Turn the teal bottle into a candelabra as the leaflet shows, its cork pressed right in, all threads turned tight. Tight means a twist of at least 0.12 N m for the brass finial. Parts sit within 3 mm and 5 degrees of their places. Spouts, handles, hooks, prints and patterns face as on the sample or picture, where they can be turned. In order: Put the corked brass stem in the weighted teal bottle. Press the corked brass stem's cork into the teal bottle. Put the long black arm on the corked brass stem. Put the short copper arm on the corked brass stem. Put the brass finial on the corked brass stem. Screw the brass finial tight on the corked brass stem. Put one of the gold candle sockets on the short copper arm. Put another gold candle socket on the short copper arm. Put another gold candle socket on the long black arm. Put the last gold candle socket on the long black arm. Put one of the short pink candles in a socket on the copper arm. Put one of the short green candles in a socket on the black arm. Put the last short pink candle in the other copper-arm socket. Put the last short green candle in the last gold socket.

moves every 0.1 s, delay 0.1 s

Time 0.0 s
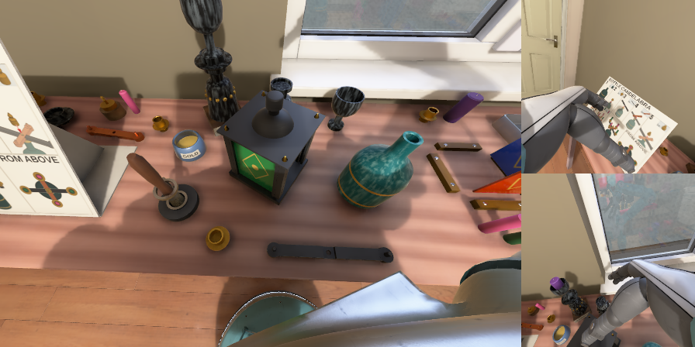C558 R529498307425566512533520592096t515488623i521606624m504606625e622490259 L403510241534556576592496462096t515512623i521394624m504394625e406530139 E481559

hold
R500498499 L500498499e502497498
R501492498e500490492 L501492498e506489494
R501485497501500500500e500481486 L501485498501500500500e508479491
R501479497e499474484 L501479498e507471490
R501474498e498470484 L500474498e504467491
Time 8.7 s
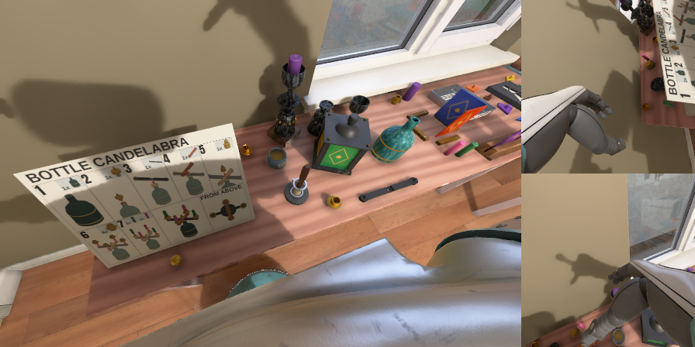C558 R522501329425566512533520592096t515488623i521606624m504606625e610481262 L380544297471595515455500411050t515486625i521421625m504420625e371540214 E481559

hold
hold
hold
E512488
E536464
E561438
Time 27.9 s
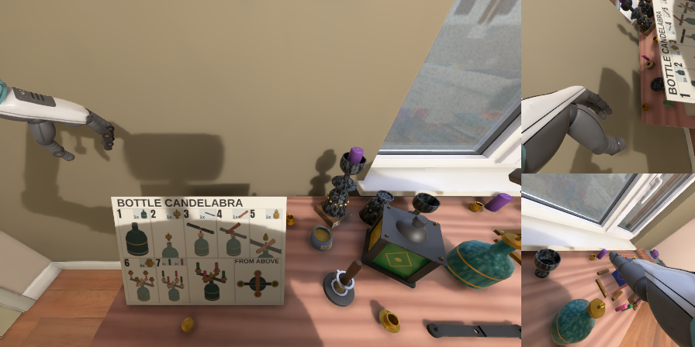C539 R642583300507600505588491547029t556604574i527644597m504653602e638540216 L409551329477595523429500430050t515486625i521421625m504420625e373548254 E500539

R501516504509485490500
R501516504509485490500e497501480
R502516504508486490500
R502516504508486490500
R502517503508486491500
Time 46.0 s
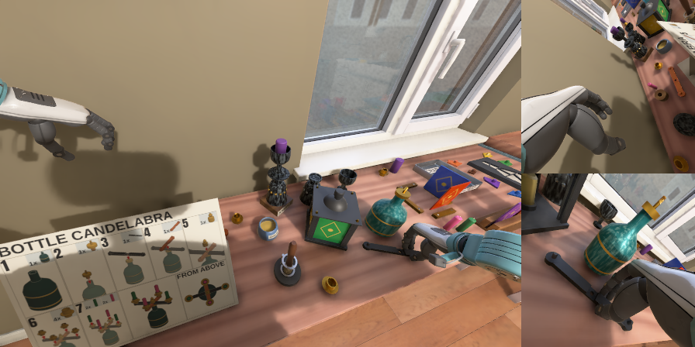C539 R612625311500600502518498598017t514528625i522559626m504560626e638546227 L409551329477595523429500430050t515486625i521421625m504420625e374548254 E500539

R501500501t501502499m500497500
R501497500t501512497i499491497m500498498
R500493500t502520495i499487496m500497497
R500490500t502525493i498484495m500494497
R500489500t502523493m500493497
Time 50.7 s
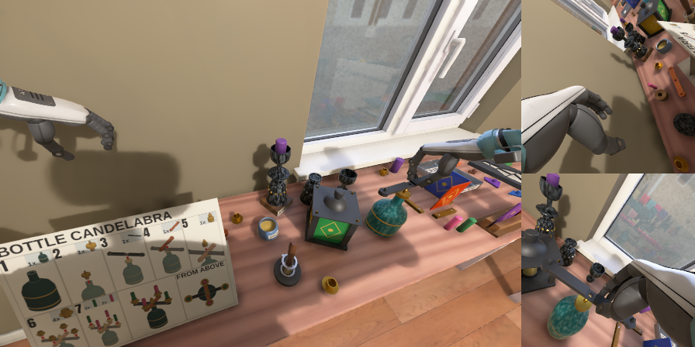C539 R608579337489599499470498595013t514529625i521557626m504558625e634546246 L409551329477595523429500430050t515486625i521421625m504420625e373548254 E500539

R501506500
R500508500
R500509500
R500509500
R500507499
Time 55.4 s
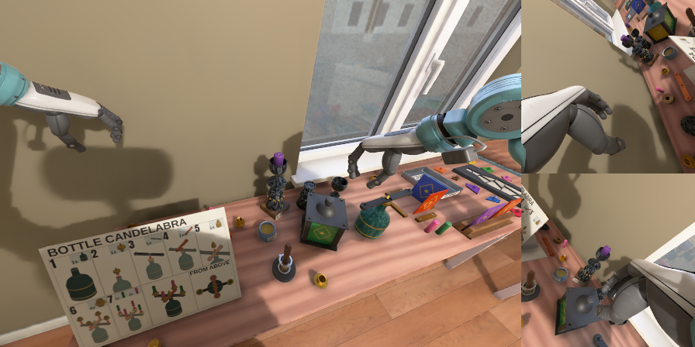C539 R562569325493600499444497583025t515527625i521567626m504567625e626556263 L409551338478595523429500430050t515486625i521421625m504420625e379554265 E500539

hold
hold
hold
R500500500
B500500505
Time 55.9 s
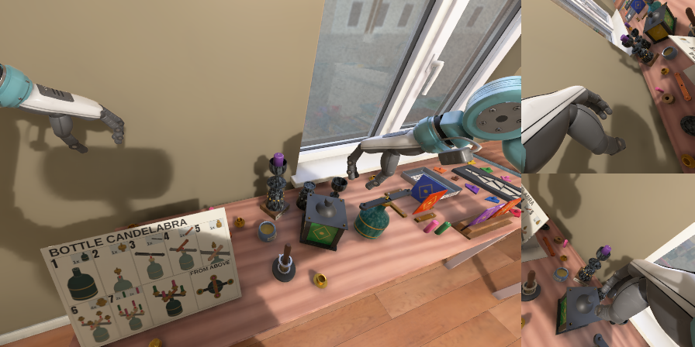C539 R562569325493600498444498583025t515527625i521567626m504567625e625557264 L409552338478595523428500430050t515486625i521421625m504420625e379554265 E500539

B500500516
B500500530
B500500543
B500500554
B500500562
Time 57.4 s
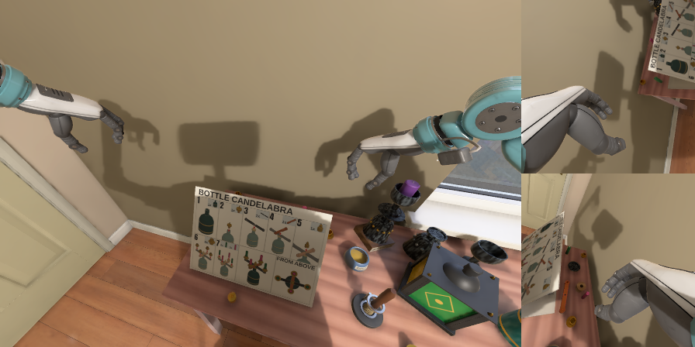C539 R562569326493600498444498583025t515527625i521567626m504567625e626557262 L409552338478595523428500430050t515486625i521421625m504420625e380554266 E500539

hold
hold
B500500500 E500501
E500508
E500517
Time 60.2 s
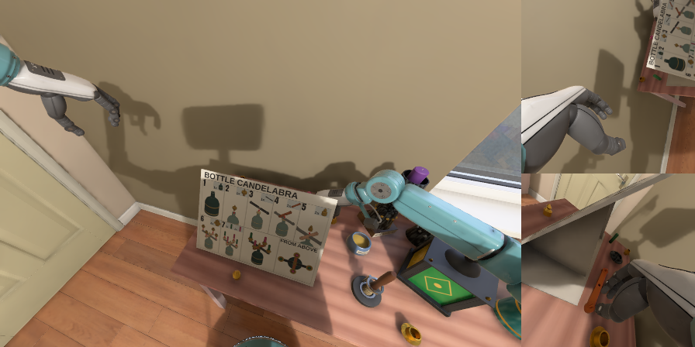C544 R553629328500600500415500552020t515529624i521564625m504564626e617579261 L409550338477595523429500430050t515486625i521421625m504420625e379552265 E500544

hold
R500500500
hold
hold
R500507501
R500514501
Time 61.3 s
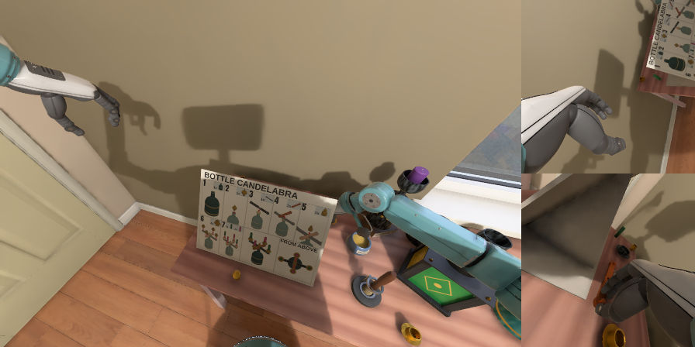C544 R553638328500600500414500552020t515529624i521564625m504564626e615583260 L409550338477595523429500430050t515486625i521421625m504420625e379552265 E500544

hold
R500500500t500504500i500495500m500495500
R500501500
R500502500t500504500i500494500m500494500
R500502500t500504500i500494500m500494500
Rt500504500i500494500m500494500
R500501500t500504500i500494499m500494499
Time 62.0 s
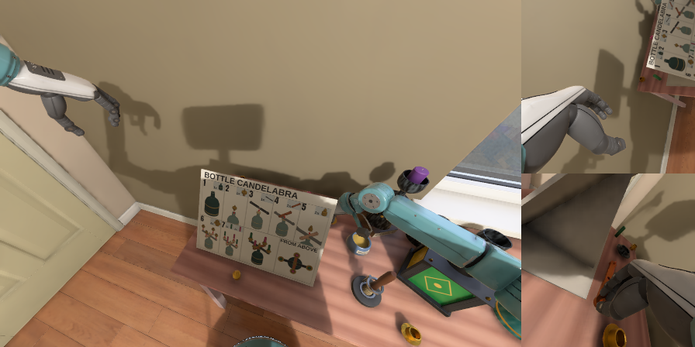C544 R553639329500600500415500552009t515534624i521558626m504558626e615583260 L409550338477595523429500430050t515486625i521421625m504420625e379552265 E500544

Rt500504500i500494499m500495499
R501500499t500504500i500496500
R503500498500502500500t500502499i500498499m499500500e504496499
R505500495500506500500t501507497i499496498m500499499
R507500492500511500500t501512495i499493496m500497498
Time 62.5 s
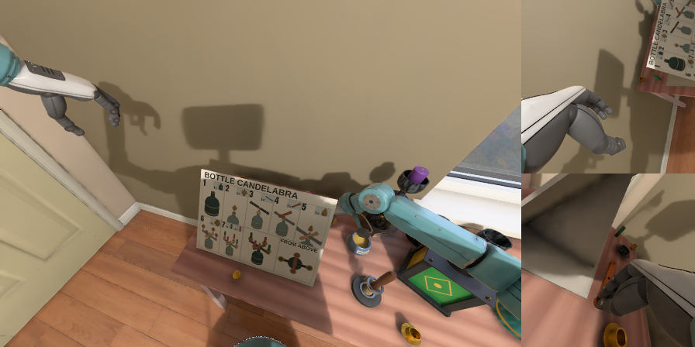C544 R553639328500600500415500553000t515537625i521553626m504552625e616583259 L409550338477595523429500430050t515486625i521421625m504420625e379552265 E500544

R509500490500514500500t501510496
R509500490500515500500
R508500490500515500500
R507500489500515500500t502509497
R506500489500515500500i499494498
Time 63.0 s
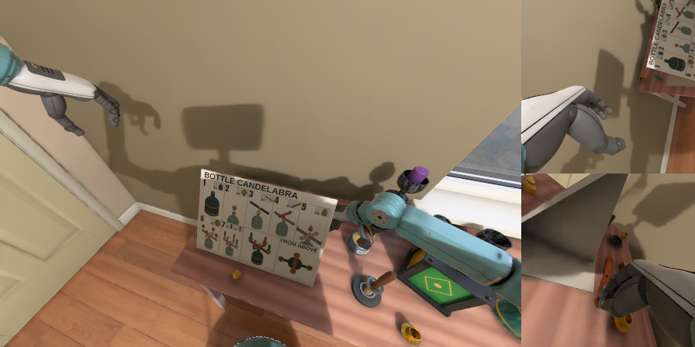C544 R557639323500600500430500571000t515539623i521551624m504552624e620581252 L409550338478595523428500430050t515486625i521421625m504420625e379552265 E500544

R506500489500515499500t502510497
R504500489500515500500i499493498
R503500489500515500500
R502500489500515500500t502511497i500492497m500496499
R501500491500512500500
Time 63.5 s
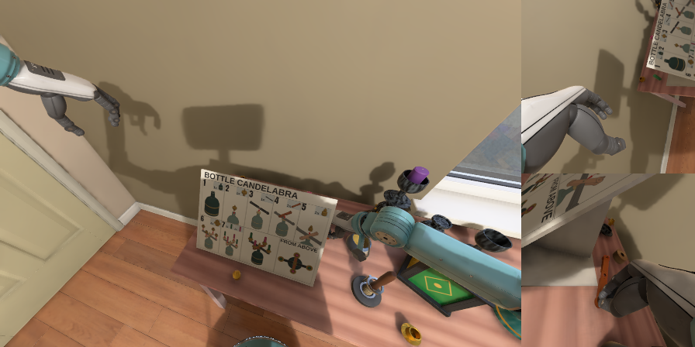C544 R560639318500600500451500587000t515540623i521551625m504552625e622583245 L409550338478595523428500430050t515486625i521421625m504420625e379552265 E500544

R500500494500509500500t502512496
R500500497i499493497m501495498
Rt502510496i499494498m501495498
Rt502504499i499497499m500498499
R500500500499500500500t502502499i499497499
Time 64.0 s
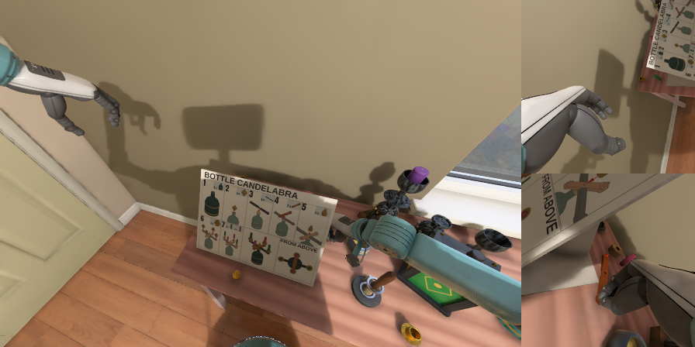C544 R560639315500600500464500593000t514544622i522549624m504549624e622584242 L409550338477595523429500430050t515486625i521421625m504420625e379552265 E500544

Rt502504499i499495498m500498499
Rt503507498i499493498m501497499
Rt503509497i499492497
Rt503511496i499491496m500496498
R500499500i499492496m500497498
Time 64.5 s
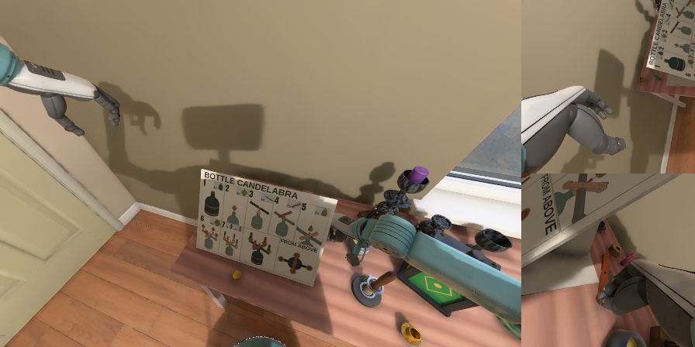C544 R560639315500600500464500593000t514543623i521549625m504549625e622584243 L409550338477595523429500430050t515486625i521421625m504420625e379552265 E500544

R500496500t502502499i499500499m500504500
R500492500t501488501i500515502m499514502
R500489500t501480502i501515501m500518501
R500488500500499500500i501518500m500516500
R500487500500496500500i500511500
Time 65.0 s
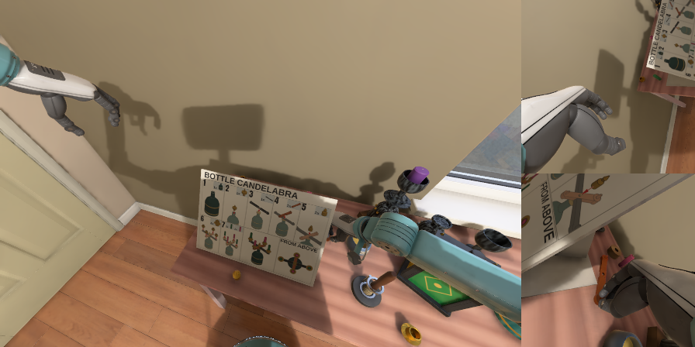C544 R560636315500600500464500593009t514535624i522559626m504560626e623583243 L409550338477595523429500430050t515486625i521421625m504420625e379552265 E500544

R500487501500492500500i499506500m500504500
R500488502500487500500t501499500
R499490502500483500500
R498491503500480500500
R496492504500480501500
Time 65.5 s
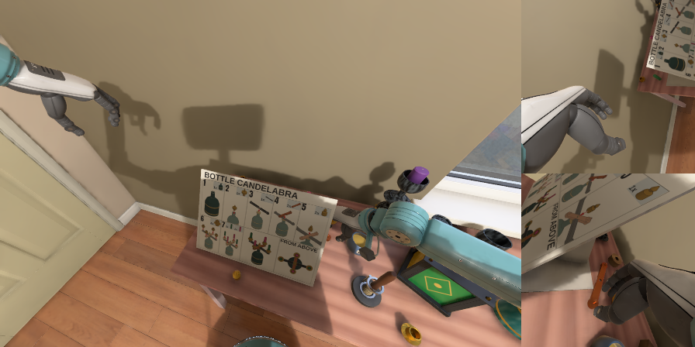C544 R560630315500600500448500585030t515524625i521569626m504569625e625578245 L409550338477595523429500430050t515486625i521421625m504420625e379552265 E500544

R496493505500480501500
R495494506500480500500
R493495508500480500500
R492497509500480500500
R492498509500480500500
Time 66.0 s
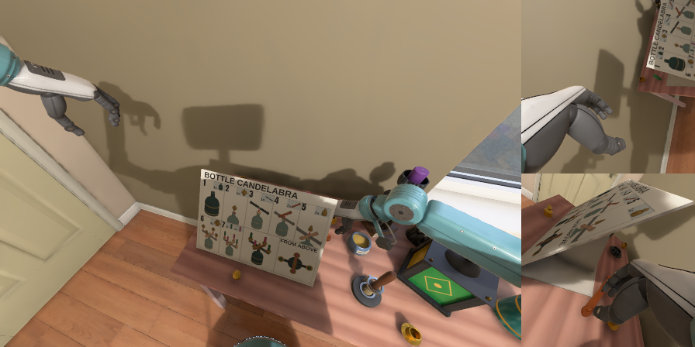C544 R557626318500600500421500561030t515524625i521569626m504569626e625575251 L409550338477595523429500430050t515486625i521421625m504420625e379552266 E500544

R492498510500480500500
R492498510500480500500
R492498510500479500500
R492498510500480500500
R492498510500480501500
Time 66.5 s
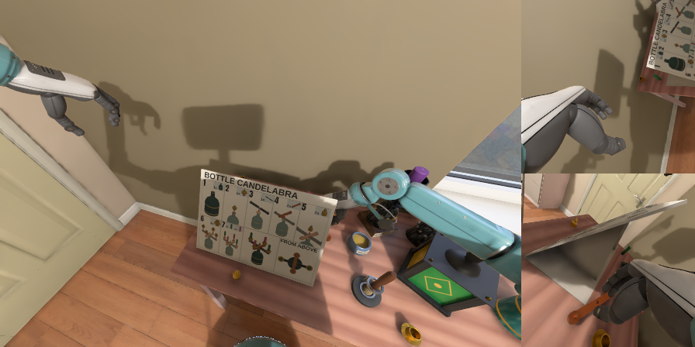C544 R553625323500600500404500529030t515524625i521569626m504569626e618578261 L409550338477595523429500430050t515486625i521421625m504420625e379552265 E500544

R492499510500480500500
R491499510500480500500
R491498510500480500500
R492498510500480500500
R493500509501480500500
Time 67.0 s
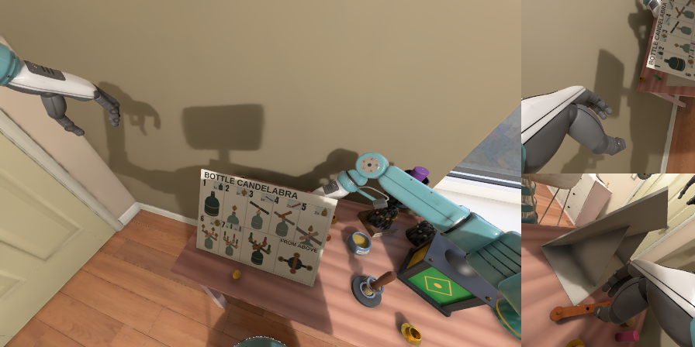C544 R549624328499600499400499493030t515524625i521569626m504569626e608578273 L409550338477595523429500430050t515486625i521421625m504420625e379552265 E500544

R493501508501480500500
R495503507500480500500
R496504506500481500500
R496507505500480500500
R497508504500480500500
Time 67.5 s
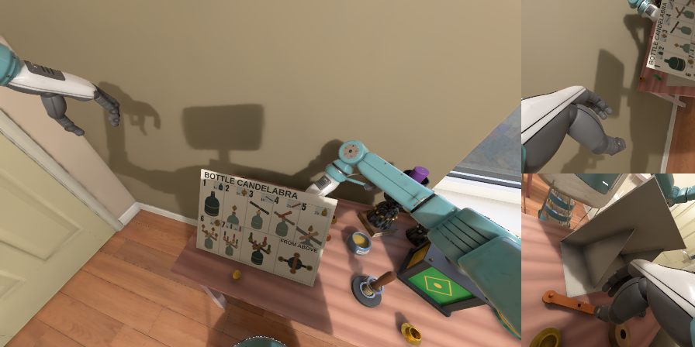C544 R545625332499600499409499458030t515524625i521569626m504569626e596576283 L409550338477595523429500430050t515486625i521421625m504420625e379552265 E500544

R498509502500481500500
R499510501501484500500
R500513501501490499500
R500513501500496499500
R500508500500499500500
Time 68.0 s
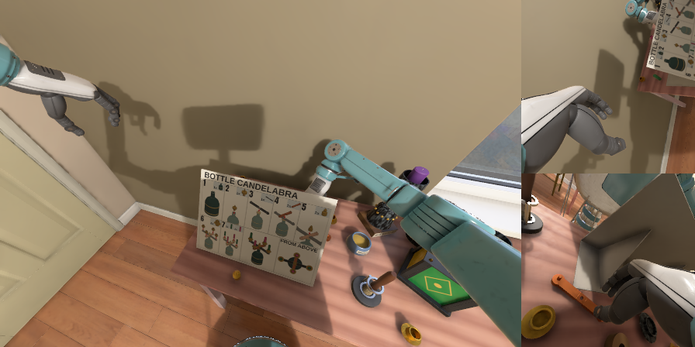C544 R545631334499600499426499433030t515524625i521569626m504569626e585575289 L409550338477595523429500430050t515486625i521421625m504420625e379552266 E500544

hold
hold
hold
hold
R499510501
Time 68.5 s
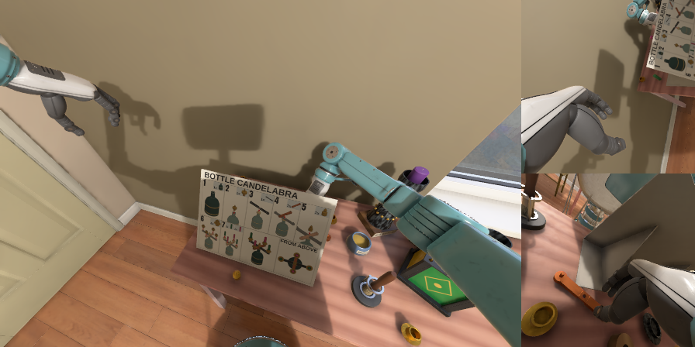C544 R545633334499600499427499432030t515524625i521569626m504569626e584575289 L409550338477595523429500430050t515486625i521421625m504420625e379552265 E500544

R499520501500501500500
R499523500
R500519500
R500511500
hold
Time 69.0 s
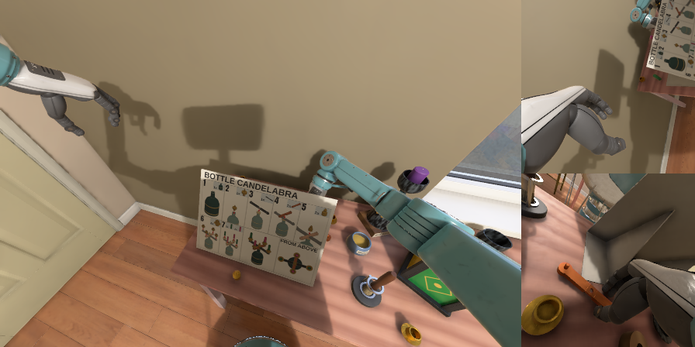C544 R544641334499600499426499433030t515524625i521569626m504569626e580577289 L409550338477595523429500430050t515486625i521421625m504420625e379552265 E500544

hold
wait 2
R500501500500500499500t500506500i500493500m500494500
hold
R500501500500500499500t500506500i500493500m500494500
Rt500505500i500493500m500494500
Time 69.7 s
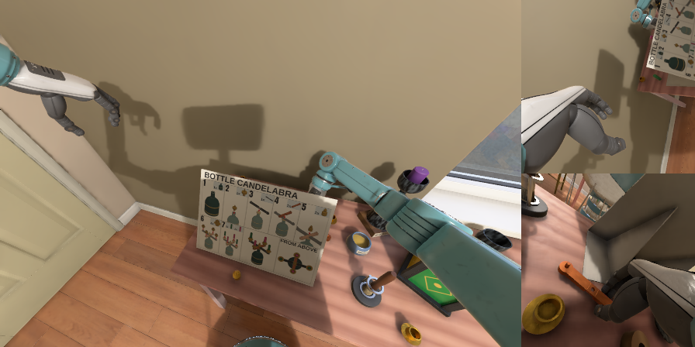C544 R544642334500600500426500433023t515527625i521565626m504565626e580577289 L409550338477595523429500430050t515486625i521421625m504420625e379552266 E500544

Rt500505500i500493500m500494500
Rt500505500i500492499m500494500
R500502500t500504499i500495498m500498499
Rt501512496i499492497m501497498
R500500500t501519493i499488495m501495497
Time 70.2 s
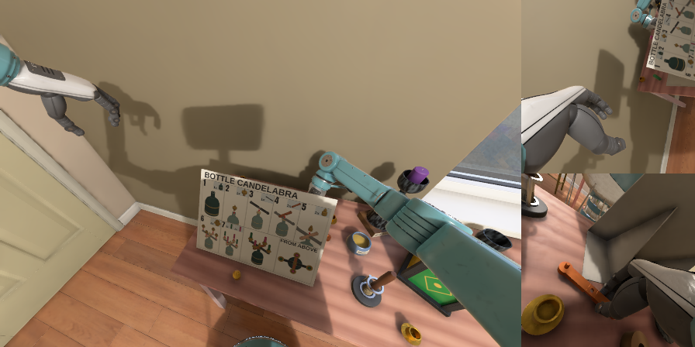C544 R544641334500600499426500433014t516530625i521560626m504560626e580577289 L409550338477595523429500430050t515486625i521421625m504420625e379552266 E500544

R500498500t502521492i499487495
R500495500t502521493i499486495m500493497
R500491500
R500487500t502520494
R500484500
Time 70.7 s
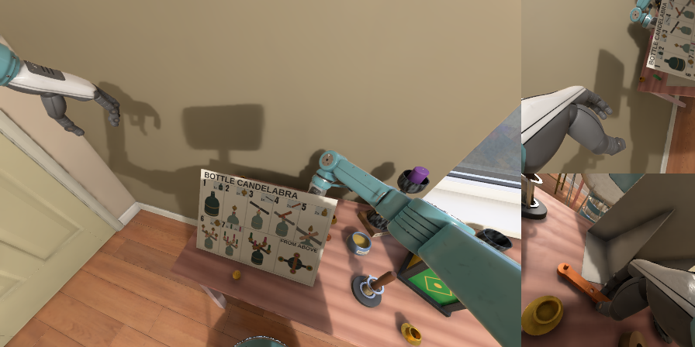C544 R544640334500600500426500433013t516532624i521560626m504560625e581577289 L409550338477595523429500430050t515486625i521421625m504420625e379552265 E500544

R500483500e509492501
R500483500
R500486500
R500491500
R500495500
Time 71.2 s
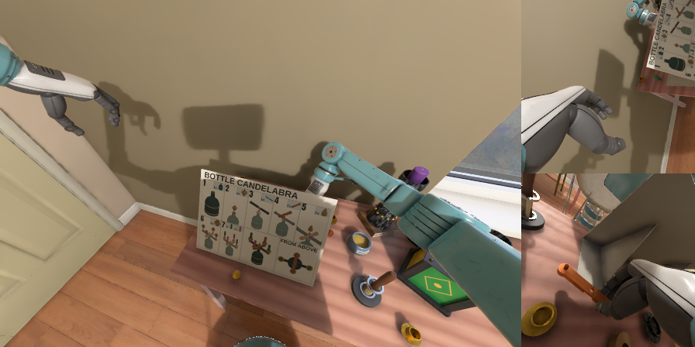C544 R544632334500600500426500433013t516532625i521560626m504560625e585574289 L409550338477595523428500430050t515486625i521421625m504420625e379552265 E500544

hold
hold
hold
R502489500500503500500
R504476500500506500500
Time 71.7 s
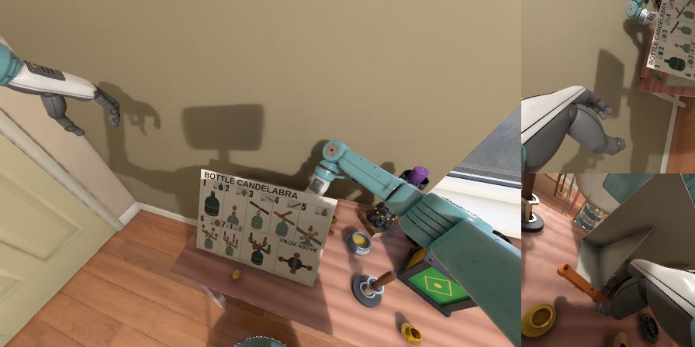C544 R544630334500600500426500433013t516532625i521560626m504560625e585574289 L409550338477595523429500430050t515486625i521421625m504420625e379552265 E500544

R507462499499509500500
R508453498498511500500
R509448498498513500500
R510447498499514500500
R510446499499514500500
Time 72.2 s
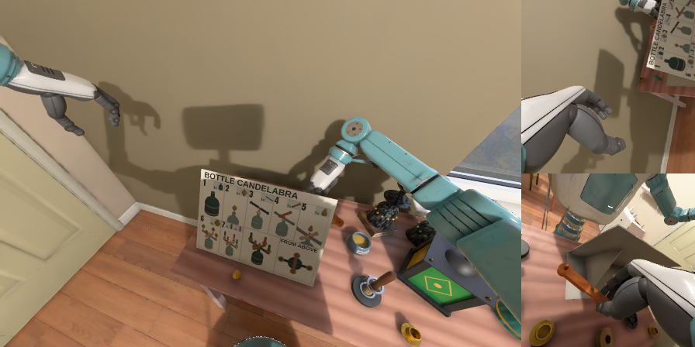C544 R548608333500600498414499449013t516532625i521560626m504560625e595569287 L409550338478595523428500430050t515486625i521421625m504420625e379552265 E500544

R510446499498513500500e516478499
R510446498498513500500e515476499
R510446498498513500500
R509446498498514500500
R507449496498514500500
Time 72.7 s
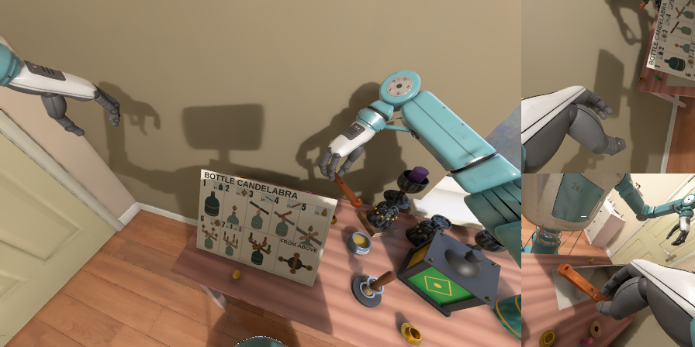C544 R553580332500600496404498471013t516532625i521560626m504560625e603559286 L409550339478595523428500430050t515486625i521421625m504420625e379552266 E500544

R496461487498514500500
R486476478498513499500
R484493479499510500500
R488503486499507500500
R494505493
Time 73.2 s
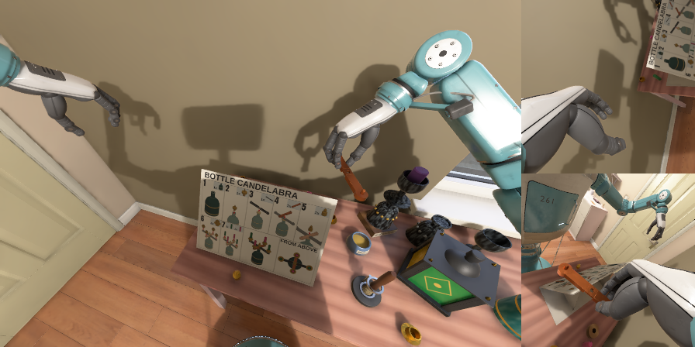C544 R550566324499600494400499492013t516532625i521560626m504560625e609554283 L409550339478595523429500430050t515486625i521421625m504420625e379552266 E500544

hold
hold
hold
B500498499
B499490495
B497480490
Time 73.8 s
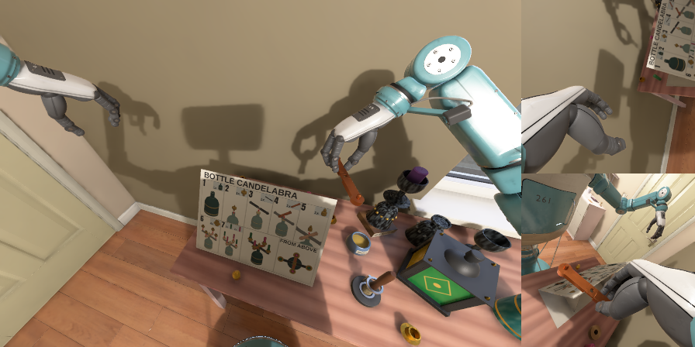C544 R549567323499600493400499494013t516532625i521560626m504560625e609555283 L409550339478595523428500430050t515486625i521421625m504420625e379552265 E500544

B495469485
B494459480
B492451476
B491445472
B490440470
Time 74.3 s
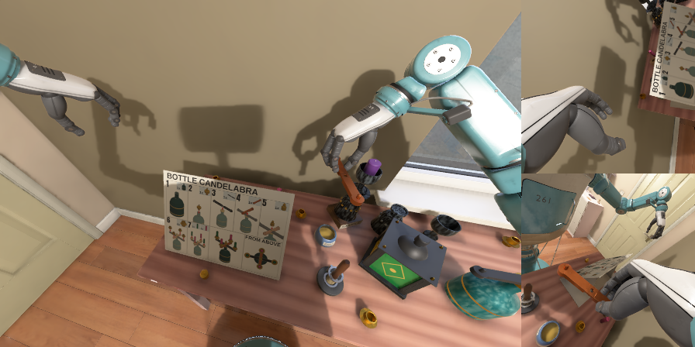C544 R549567323499600493400499494013t516532625i521560626m504560625e606555284 L409550338478595523428500430050t515486625i521421625m504420625e376552264 E500544

B490437468
B489435467
B489435467
B489437469
B490441471
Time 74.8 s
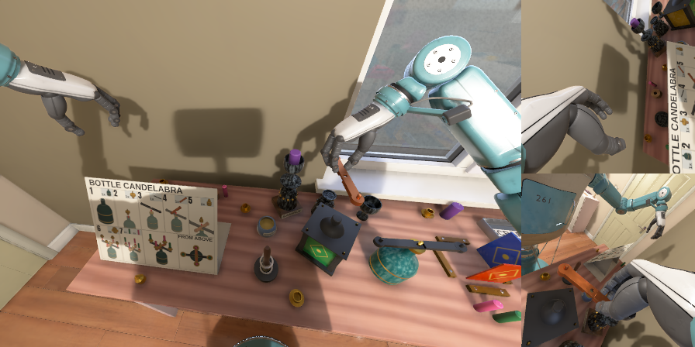C544 R549567323499600493400499494013t516532625i521560626m504560625e605555284 L409550338477595523429500430050t515486625i521421625m504420625e375552264 E500544

B491446473
B493453476
B494461480
B496470485
B497480490
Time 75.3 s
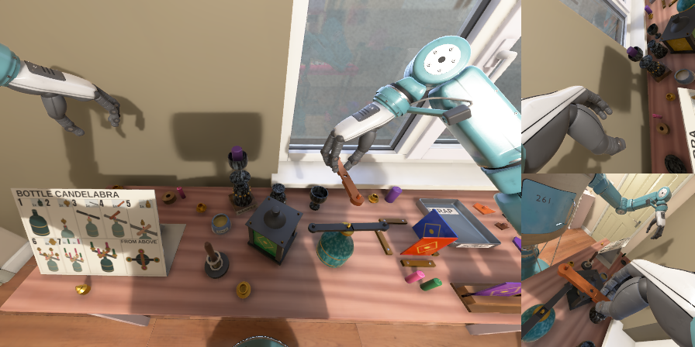C544 R548567323499600493400498494013t516532625i521560626m504560625e607555283 L409550338477595523429500430050t515486625i521421625m504420625e377552265 E500544

B499491495
hold
hold
hold
Rt501520493m500494498
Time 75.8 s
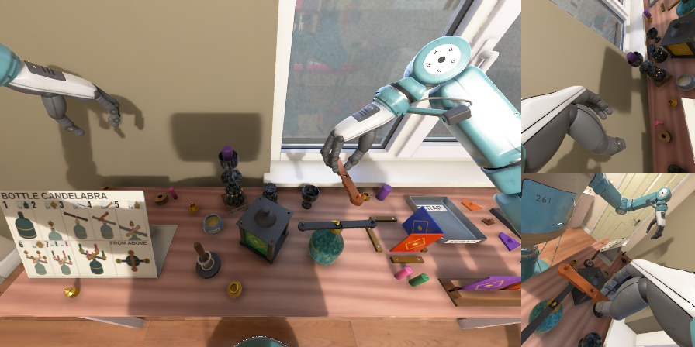C544 R549567323499600493400499494013t516532625i521560626m504560625e610555282 L409550338478595523429500430050t515486625i521421625m504420625e379552265 E500544

hold
hold
hold
hold
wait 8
R501510495
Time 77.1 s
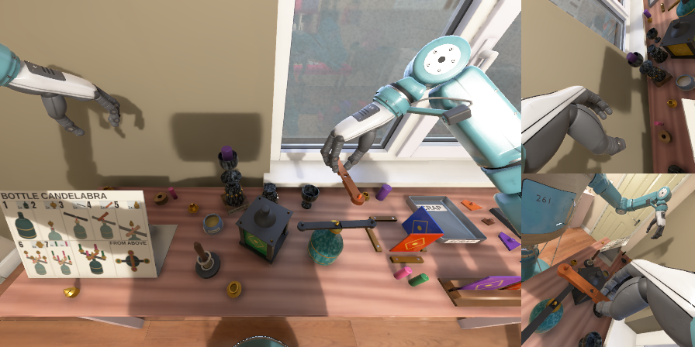C544 R549567323499600493400499494013t515532625i521560626m504560626e609555282 L409550338477595523429500430050t515486625i521421625m504420625e379552265 E500544

R503521490
R504534485500501500500
R505541482
R505544481
R505541484501501500500
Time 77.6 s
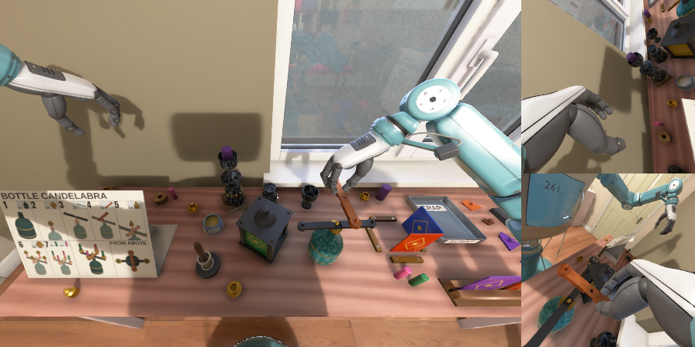C544 R550582317499600493400499495013t515532625i521560626m504560626e615562275 L409550339478595523428500430050t515486625i521421625m504420625e379552265 E500544

R503533490
R501522496500500500500
R500511499
hold
hold
